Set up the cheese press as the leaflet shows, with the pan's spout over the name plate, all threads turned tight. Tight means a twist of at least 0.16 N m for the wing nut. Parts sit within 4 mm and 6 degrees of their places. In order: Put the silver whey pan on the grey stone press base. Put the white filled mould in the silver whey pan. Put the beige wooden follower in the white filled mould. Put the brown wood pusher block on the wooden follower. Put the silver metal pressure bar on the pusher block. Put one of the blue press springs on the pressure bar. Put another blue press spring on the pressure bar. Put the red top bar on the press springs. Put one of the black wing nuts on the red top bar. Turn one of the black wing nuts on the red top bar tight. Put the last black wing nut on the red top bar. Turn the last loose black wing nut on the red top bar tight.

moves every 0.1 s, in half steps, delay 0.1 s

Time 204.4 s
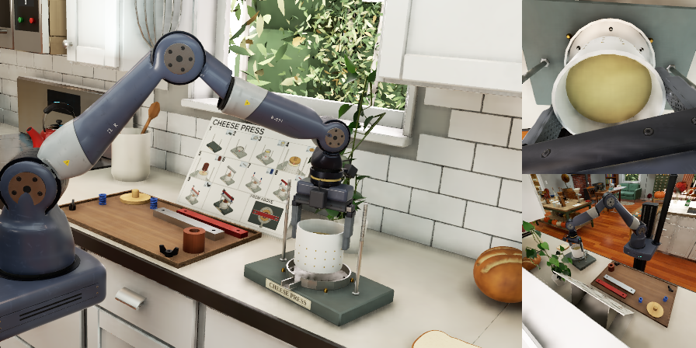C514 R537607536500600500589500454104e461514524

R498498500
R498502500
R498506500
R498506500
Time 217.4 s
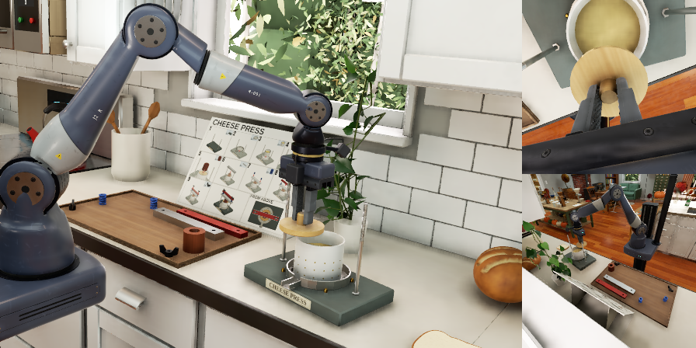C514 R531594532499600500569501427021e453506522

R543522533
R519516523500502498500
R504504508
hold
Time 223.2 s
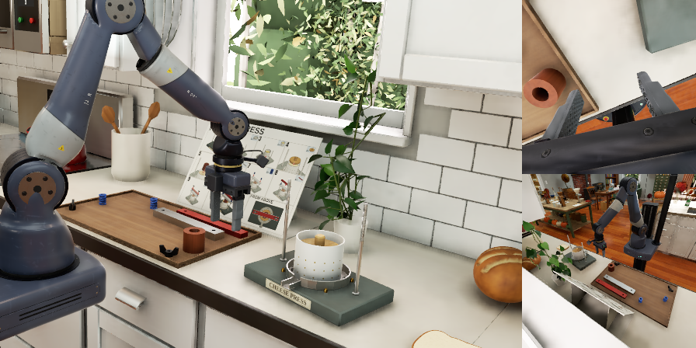C514 R479611566501600500566499425068e427493534

R430522570502502502500
R440518560
R453514547
R473508523500500500500
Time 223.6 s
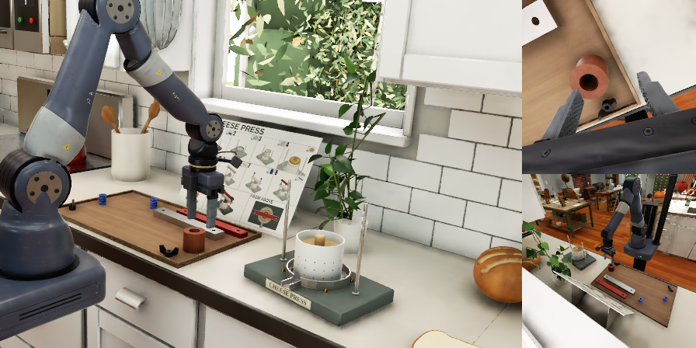C514 R467615578500600500566500425068e424494540

R492502506
hold
hold
hold
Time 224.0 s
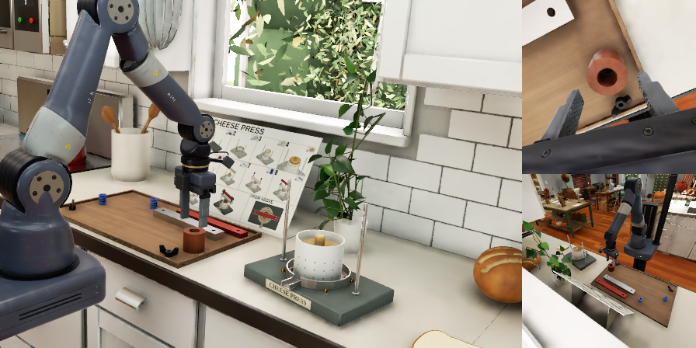C514 R465615580500600500566500424068e423494541

hold
R502500498
hold
hold
hold
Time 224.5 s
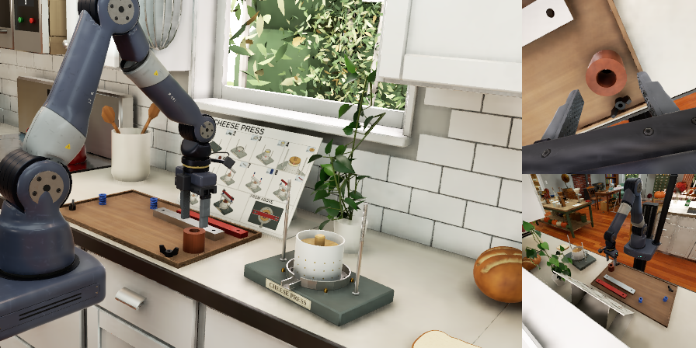C514 R465616580500600500566500424068e424494541

R502518502
R502536504
R502540504
R500538502
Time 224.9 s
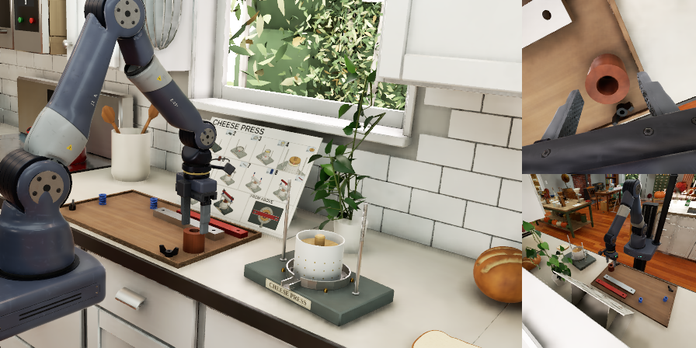C514 R466623581500600500566500424068e427497545

R500532500
R500524498
R500512498
hold
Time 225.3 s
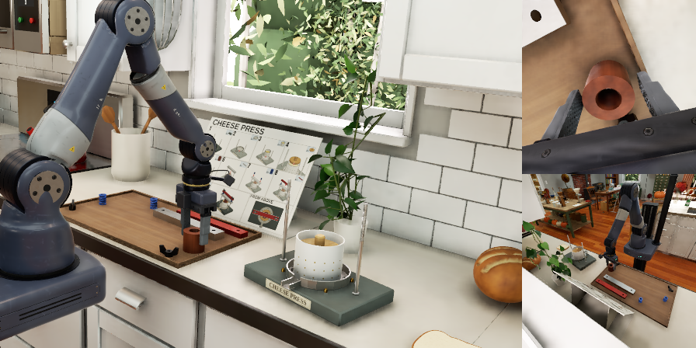C514 R466627581500600500566500424068e430499548

hold
R498500498502500500460
R498500498500500500460
R500498498500500500460
R500498500500500500460
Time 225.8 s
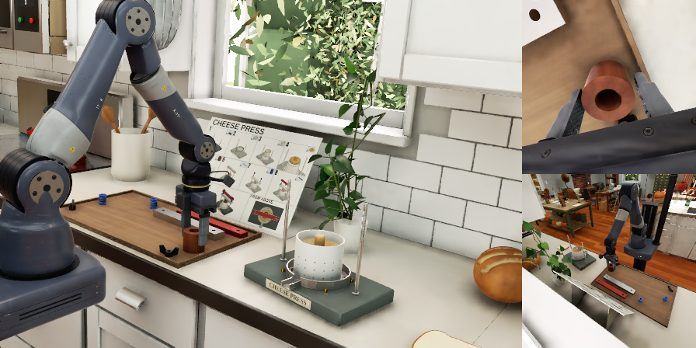C514 R466627581500600500566500425054e430499547

R500500498500500500490
R500500498500500500490
R500498498500500500490
hold
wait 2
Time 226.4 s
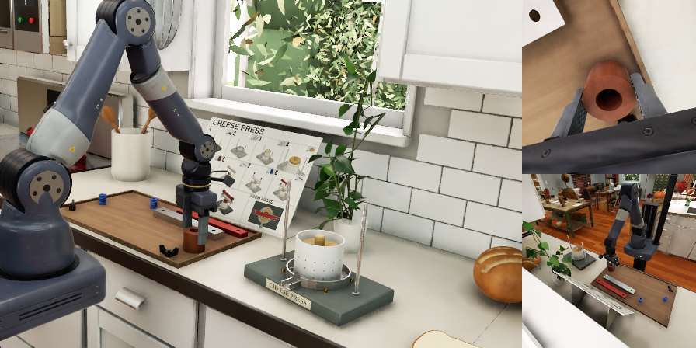C514 R466627581500600500566500424053e430499547

hold
R504482494
R512462484
R533452465
R552452446
